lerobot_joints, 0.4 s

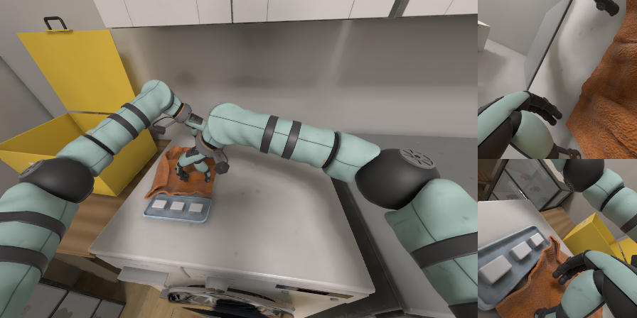R joints 108 22 -66 75 114 -70 2, 529 170 139, 7 2 -100, 1 100 2, 48, tips 13 9 104, 18 70 106, 3 70 105. L joints 92 49 -48 55 132 -90 -48, 707 181 139, 27 -3 -96, 1 100 -3, 48, tips 13 -9 105, 18 -70 105, 4 -69 105. Torso joints 121. Base. Head 6 24. Camera 247 11 469, 74 10 -66, 10 -99 -3
{"right_j1.pos": 107.5, "right_j2.pos": 21.5, "right_j3.pos": -66.4, "right_j4.pos": 74.6, "right_j5.pos": 114.3, "right_j6.pos": -69.6, "right_j7.pos": 2.4, "right_grip.pos": 59, "right_thumb_x.pos": 12.9, "right_thumb_y.pos": 9.2, "right_thumb_z.pos": 104.2, "right_index_x.pos": 17.8, "right_index_y.pos": 69.6, "right_index_z.pos": 105.5, "right_middle_x.pos": 3.1, "right_middle_y.pos": 69.7, "right_middle_z.pos": 105.4, "left_j1.pos": 91.8, "left_j2.pos": 49.3, "left_j3.pos": -48.0, "left_j4.pos": 54.8, "left_j5.pos": 132.1, "left_j6.pos": -89.8, "left_j7.pos": -47.5, "left_grip.pos": 59, "left_thumb_x.pos": 12.8, "left_thumb_y.pos": -9.2, "left_thumb_z.pos": 104.5, "left_index_x.pos": 17.8, "left_index_y.pos": -69.5, "left_index_z.pos": 105.1, "left_middle_x.pos": 3.6, "left_middle_y.pos": -69.4, "left_middle_z.pos": 105.3, "t1.pos": 120.9, "forward.pos": 0.0, "left.pos": 0.0, "turn_left.pos": 0.0, "pan.pos": 6.1, "tilt.pos": 23.9}

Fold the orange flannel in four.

{"right_j1.pos": 105.7, "right_j2.pos": 20.7, "right_j3.pos": -67.2, "right_j4.pos": 74.6, "right_j5.pos": 111.9, "right_j6.pos": -67.9, "right_j7.pos": 1.9, "right_grip.pos": 59, "right_thumb_x.pos": 13.2, "right_thumb_y.pos": 9.3, "right_thumb_z.pos": 104.2, "right_index_x.pos": 17.8, "right_index_y.pos": 69.3, "right_index_z.pos": 105.5, "right_middle_x.pos": 3.2, "right_middle_y.pos": 69.9, "right_middle_z.pos": 105.4, "left_j1.pos": 89.8, "left_j2.pos": 48.8, "left_j3.pos": -47.8, "left_j4.pos": 55.7, "left_j5.pos": 130.3, "left_j6.pos": -87.6, "left_j7.pos": -48.6, "left_grip.pos": 59, "left_thumb_x.pos": 13.1, "left_thumb_y.pos": -9.4, "left_thumb_z.pos": 104.5, "left_index_x.pos": 17.7, "left_index_y.pos": -69.0, "left_index_z.pos": 105.1, "left_middle_x.pos": 3.6, "left_middle_y.pos": -69.8, "left_middle_z.pos": 105.3, "t1.pos": 120.9, "forward.pos": 0.0, "left.pos": 0.1, "turn_left.pos": 0.0, "pan.pos": 6.0, "tilt.pos": 23.9}
